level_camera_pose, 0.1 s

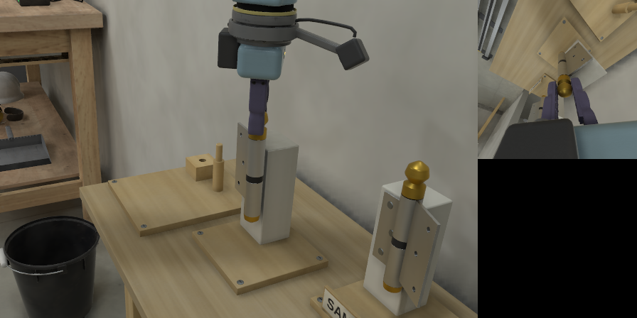R 29 200 522, 0 100 -1, 13 1 99, 20. Camera 371, 2 43 90, 100 -5 0
R507550381500600499513501599020

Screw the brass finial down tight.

R507550380500600499513501599010
